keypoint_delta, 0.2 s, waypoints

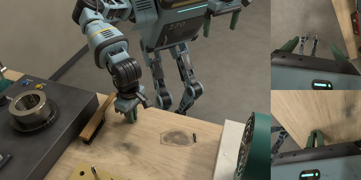R -57 612 534, 0 100 0, -56 0 -83, 9. L 292 433 806, 0 100 0, -93 0 -36, 110. Camera 1504, -5 66 75, 100 8 0

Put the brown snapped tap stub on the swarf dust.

R501493498496499492505499507
